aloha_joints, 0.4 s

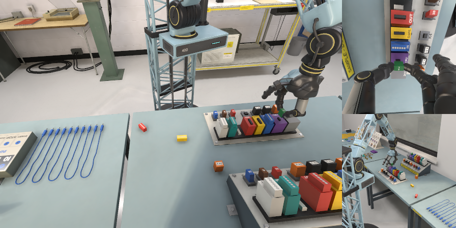R joints -7 37 1 103 2 43 -152, 698 101 123, -6 2 -100, -93 35 7, 19, tips 0 -23 175, 30 95 176, 0 19 177, -30 105 172. Torso joints 517. Camera 964 -509 585, -67 30 -68, 44 90 -3
[-0.129, 0.650, 0.019, 1.804, 0.033, 0.748, -2.662, 0.12, 0.000, -0.023, 0.175, 0.030, 0.095, 0.176, 0.000, 0.019, 0.177, -0.030, 0.105, 0.172, 0.517]

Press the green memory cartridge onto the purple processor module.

[-0.128, 0.656, 0.019, 1.805, 0.031, 0.742, -2.661, 0.02, 0.000, 0.008, 0.160, 0.030, 0.094, 0.176, 0.000, -0.026, 0.150, -0.030, 0.105, 0.172, 0.517]
